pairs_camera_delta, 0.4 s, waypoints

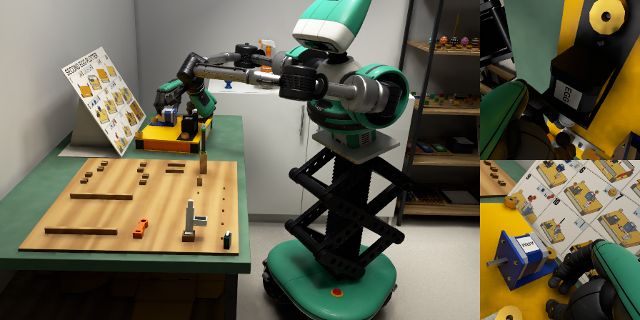R -253 -161 1599, -9 99 11, -85 -2 -52, 12, tips 15 34 124, 24 61 125, 6 61 125, -10 40 66, -21 39 59. L -153 -149 1532, -37 20 91, -75 -64 -16, 10, tips 15 -29 124, 15 -64 126, 6 -44 74, -10 -40 66, -22 -39 59. Base. Camera 1378, 3 -92 -38

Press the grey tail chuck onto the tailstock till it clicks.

R: position x=+0 y=+8 z=+4 rotation rx=+0.2 ry=+0.2 rz=-0.4 grip=+11 thumb thumb_x=-3 thumb_y=-11 thumb_z=+2 index index_x=+0 index_y=+0 index_z=+0 middle middle_x=+0 middle_y=+0 middle_z=+1 ring ring_x=+0 ring_y=+0 ring_z=+0 little little_x=+0 little_y=+0 little_z=+0 | L: position x=-1 y=+1 z=+0 rotation rx=+0.0 ry=+0.0 rz=-0.1 grip=-10 thumb thumb_x=+0 thumb_y=-5 thumb_z=+0 index index_x=+1 index_y=+9 index_z=+0 middle middle_x=+0 middle_y=+0 middle_z=+0 ring ring_x=+0 ring_y=+0 ring_z=+0 little little_x=+0 little_y=+0 little_z=+0 | base forward=+0 left=+0 turn_left=+0.0
